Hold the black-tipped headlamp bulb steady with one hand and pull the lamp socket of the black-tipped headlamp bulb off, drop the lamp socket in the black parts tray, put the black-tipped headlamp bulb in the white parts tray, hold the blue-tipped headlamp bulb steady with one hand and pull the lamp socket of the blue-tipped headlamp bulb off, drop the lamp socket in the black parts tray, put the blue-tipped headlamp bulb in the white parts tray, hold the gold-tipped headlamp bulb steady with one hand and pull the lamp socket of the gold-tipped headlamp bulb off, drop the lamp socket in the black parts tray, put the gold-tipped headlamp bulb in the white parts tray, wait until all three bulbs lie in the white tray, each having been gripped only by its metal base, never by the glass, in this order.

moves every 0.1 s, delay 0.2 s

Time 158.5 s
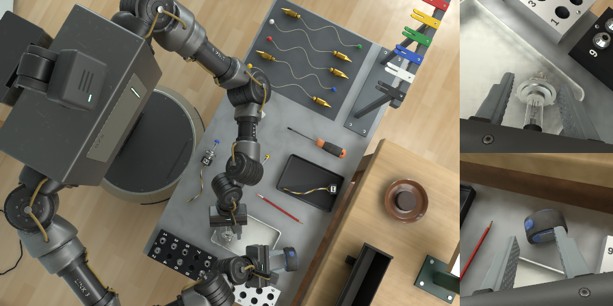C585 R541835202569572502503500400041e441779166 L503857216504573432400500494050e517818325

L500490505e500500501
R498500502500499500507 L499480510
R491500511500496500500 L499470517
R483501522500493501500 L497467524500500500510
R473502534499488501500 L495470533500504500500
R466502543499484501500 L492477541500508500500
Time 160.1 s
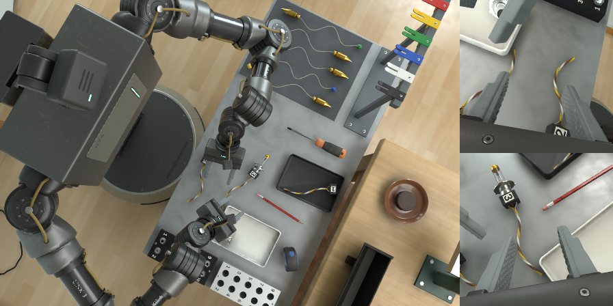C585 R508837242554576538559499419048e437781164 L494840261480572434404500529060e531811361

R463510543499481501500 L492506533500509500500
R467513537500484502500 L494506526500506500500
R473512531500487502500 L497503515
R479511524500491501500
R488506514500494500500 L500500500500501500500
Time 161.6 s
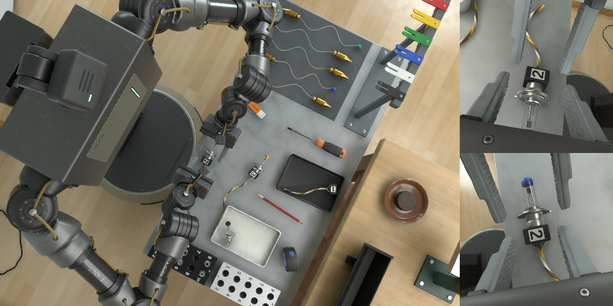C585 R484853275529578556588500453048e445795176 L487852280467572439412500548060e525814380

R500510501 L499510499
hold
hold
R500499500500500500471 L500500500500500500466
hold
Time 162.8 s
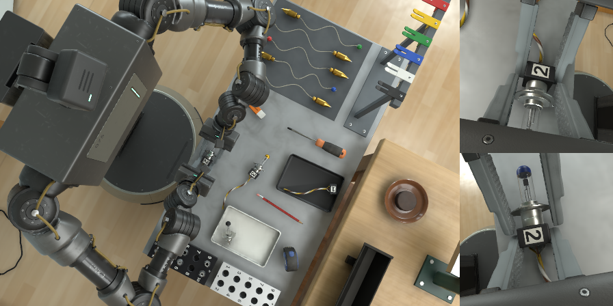C585 R485860276530578555588500453031e443801178 L486858279467572439412500548041e521819380

R499490500 L500490500
R499490500 L501489499
R500493500 L501493500
hold
L500499500
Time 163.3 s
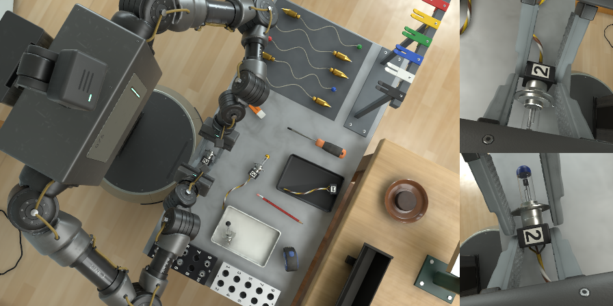C585 R485856276530578555588500453031e445799178 L486855279467572439412500548041e522818380

hold
hold
R498501498
R497501495
R495502493
R494503491
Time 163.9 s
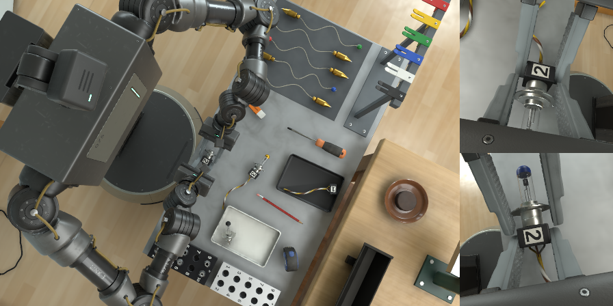C585 R485856276530578556588500453031e445799178 L486854279467572439412500548041e523817379

R493504489
R493505487
R492505485
R492504485
R493502487
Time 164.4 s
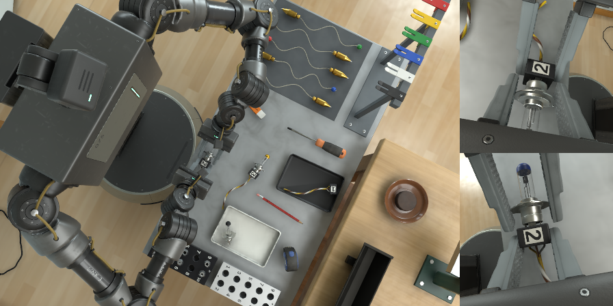C585 R483856273530577556588500453031e441799175 L486854278467572439412500548041e522818379

R493503487
R495502491
L500500500
hold
hold
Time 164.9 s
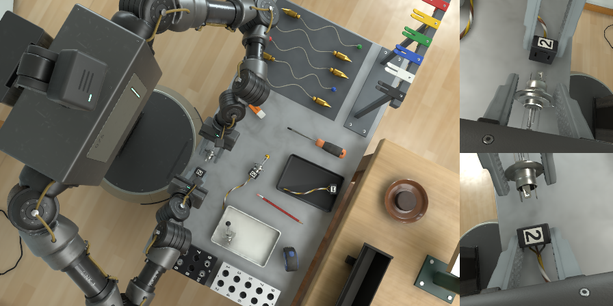C585 R480858267530578556588500453031e435799171 L487854279467572439412500548041e523817379

R506489500 L505492509
R512476499500501500500 L510484518
R519463500500502500500 L515477528
R525457501500504500500 L517475531
R534457500500508500500e530462504 L515477529
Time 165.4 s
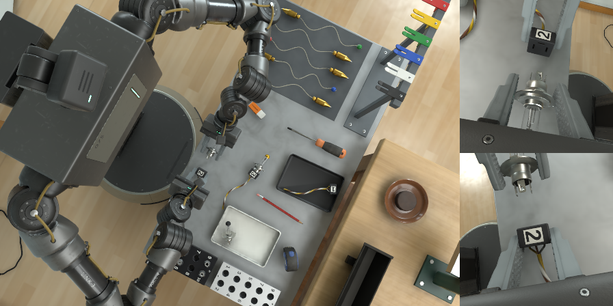C585 R482854266530578556588500453031e437796170 L488851282467572439412500547041e524814383

R542463499500511499500 L512481522
R551474498501513499500 L507489513
R557484497501514499500
R560493497501515498500
R560497498501516498500
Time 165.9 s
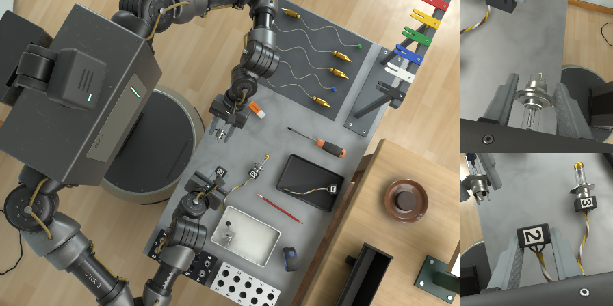C585 R499836267538577551581500441031e450781173 L495841294467572439412500547041e527803395

R559499498501517498500
R560499497501517498500
R560500497500517498500
R560500497500517498500
R560500497501517498500
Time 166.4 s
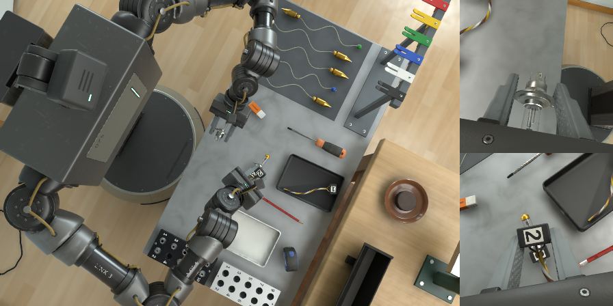C585 R528834266551575541562500422031e461780183 L495841294467572439412500548041e527803396

R560500496501516498500
R558503497500516498500
R558507497500515498500
R552519497500514498500
R543531497500513498500
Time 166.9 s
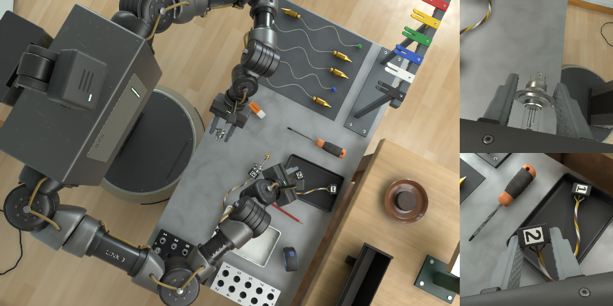C585 R558834264562574527539500408031e473779199 L495841294467572439412500548041e527803395

R529539498500510498500
R517540498500506498500
R509534498
R504527499500501499510
R502516499
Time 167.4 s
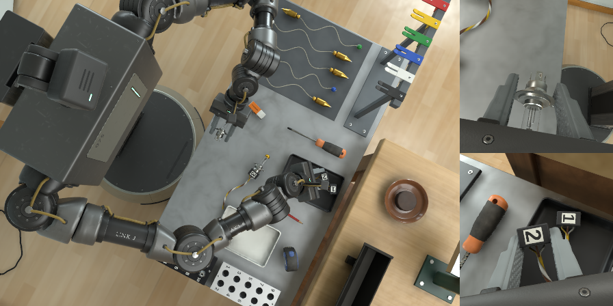C585 R576846264567573516522500403031e478785218 L495842295467572439412500548041e527803395

hold
hold
hold
hold
hold
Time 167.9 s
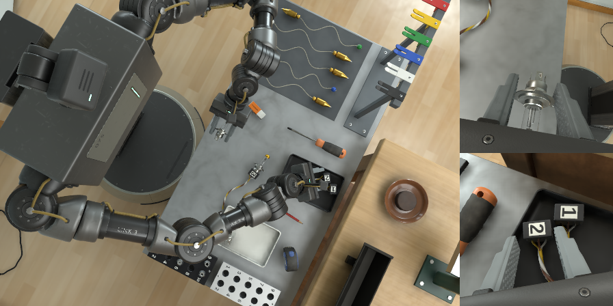C585 R578855263568572515521500402041e478789221 L495841294467572439412500548041e527803396

R497488500 L504499487500496500500
R493475498 L508499472500491500500
R487462493 L512499457500485500500
R481458486 L515500449501481500500
R475461476 L517500447500479500500
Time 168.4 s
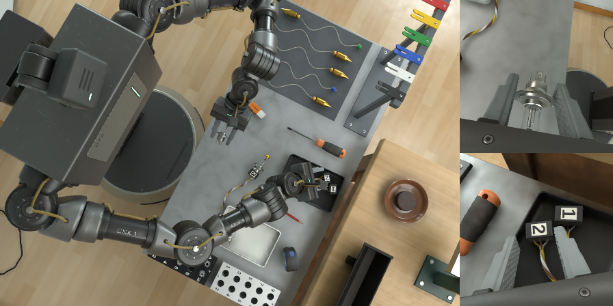C585 R577851263568572515521500402041e478787218 L496841290470572437410500543041e528805391

R470471466 L517499448500479500500
R467485458 L516500450500478499500
R467494455 L516499451500478499500
R466500452 L515500452500478499500
R466501452 L516499453500478500500
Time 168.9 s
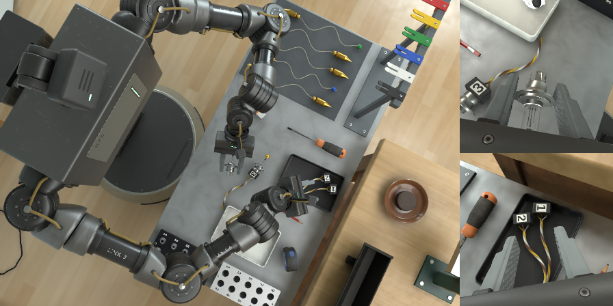C585 R565835251569571514521500402041e471780197 L504841265492572431401499511041e530811367

R466501452 L516500454500478500500
R466500453 L516499453500478499500
R467500453 L516500452500479499500
R467500453 L516501450500478499500
R467500452e458492469 L516510452500479500500
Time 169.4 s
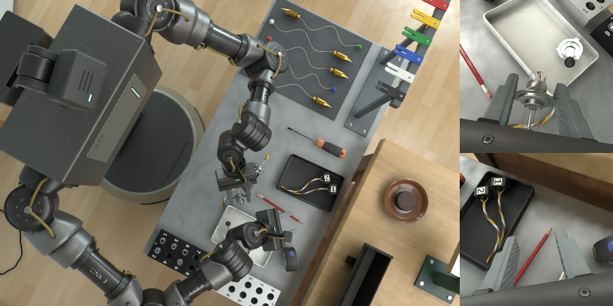C585 R548835227568572514521500402041e453781176 L512842242517572433403499475041e528812341

R466500453 L514519457500481500500
R468500455 L510529471500487500500
R470500458 L506532485
R474500464 L503529495
R479500472 L502522500499500499510
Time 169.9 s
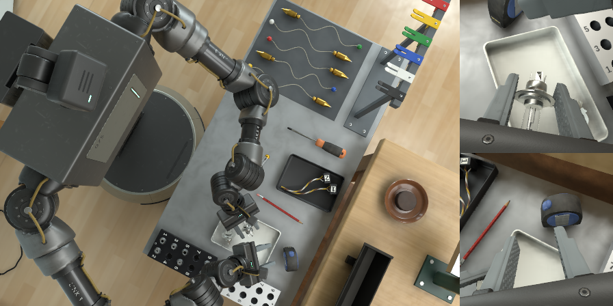C585 R532835204568572515521500402041e432778161 L519848221536573442416500446041e521811320

R488500484 L500512501500500500509
R495500493 L501505501500500500500
hold
hold
hold
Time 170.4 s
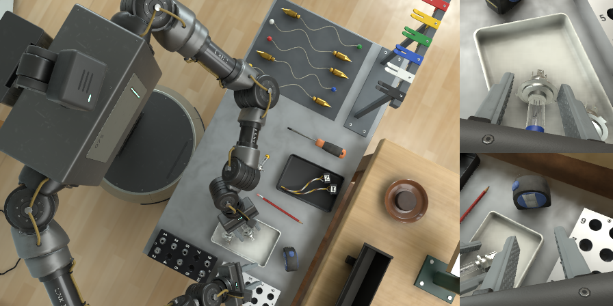C585 R524835192568572515521500402041e420777156 L520857219538573443416500445050e522811321

hold
hold
hold
L497489505
L494476511
L493465518500502500500
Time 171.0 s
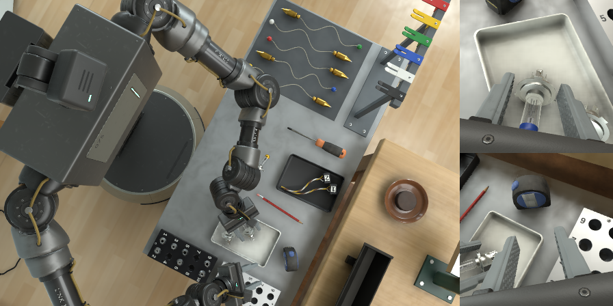C585 R524835192568572515521500402041e420777156 L520857220538573442416500445050e522810322

L495463524500504500510
L501470527500510500500
L505482528500516500500
L508491527500520500500
R500500503500499501507 L507495526500520500500
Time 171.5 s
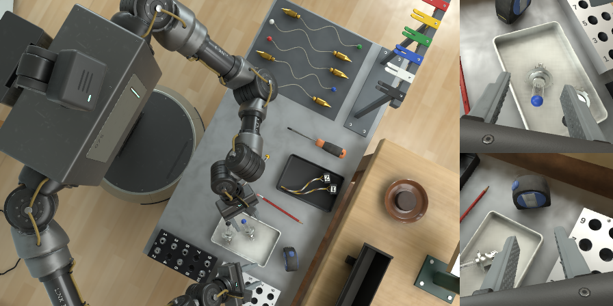C585 R524835192568572515521500402041e420777156 L518842229532572439412499453060e521813325

R499501514500497501500 L506497525500520500500
R499503527500494500500 L505498524500521500500
R498504543500489500500 L505499524500521500500
R498505554499486501500 L506499524499521501500
R497505561499483501500 L505500524499521501500
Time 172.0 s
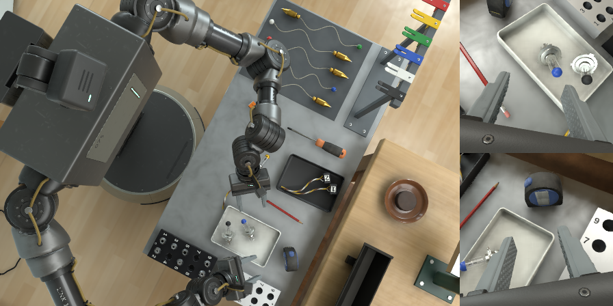C585 R523836199567572518526500404048e422777156 L521840242510572432401500486060e530811344

R497505562500482501500 L505500525499521500500
R496505562500481501500 L505500524500521500500
R496506562500481501500e530503516 L505501525500521500500
R496507561500481501500 L506502525500520501500
R496507560500481501500 L506502527499520500500
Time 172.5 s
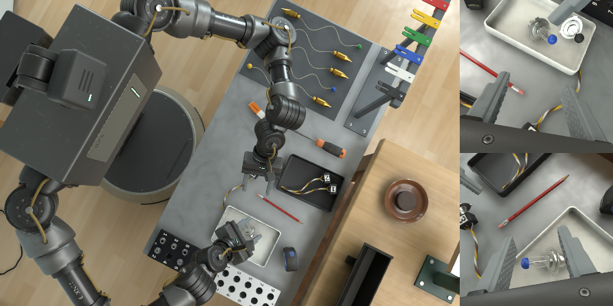C585 R522838229558573536553500415048e433781162 L523840254485572432402500521060e534807359

R496509556499483500500 L507502527499520500500
R496510551500486500500 L506504528500520500500
R496511541500489501500 L507505527500519501500e510479510
R497509532500492501500 L506506526500517501500e511476509
R499506518 L505504517500511500500
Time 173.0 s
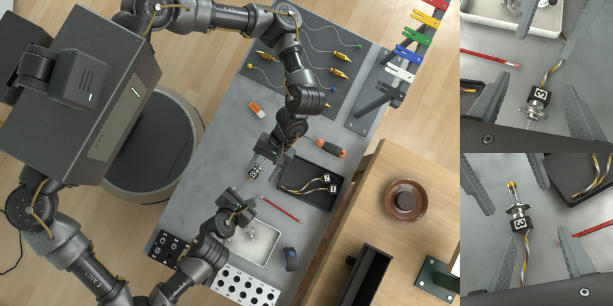C585 R520843256545574550574500433048e448784173 L526842267463571440415500552060e537801366

hold
hold
hold
hold
R503511504 L497511496
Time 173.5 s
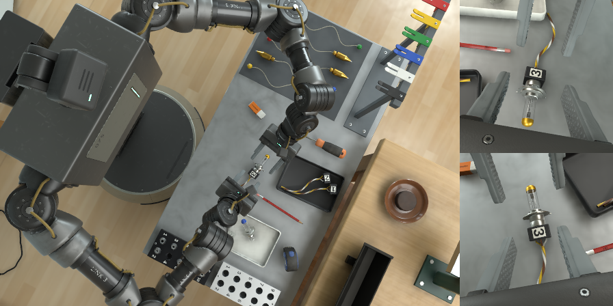C585 R519845262542575552578500437048e453786177 L528843273456571445422500563060e540794369

R506522508 L493523493
R507531509 L491532491
R506530507 L494530492
R504526505 L496525494
R502518503 L497518497
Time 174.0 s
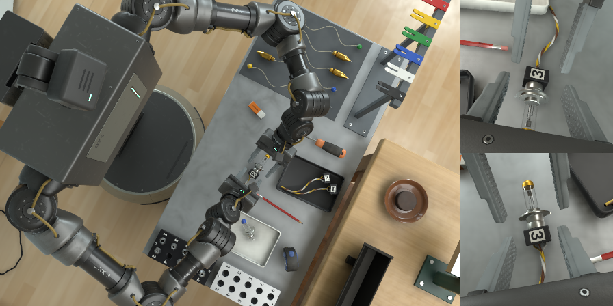C585 R521852265542575552578500437048e454791181 L526850270455571445422500563060e538798366

R501509502 L498509499
L499503500
hold
R500499499500500500471 L500500500500500500466
hold
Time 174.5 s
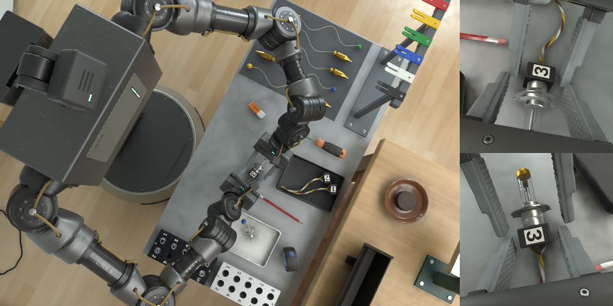C585 R522860266542575552578500437048e453796184 L525858269456571445422500563060e536802364

R500500500
hold
hold
hold
R499500501
R499497501 L500496499
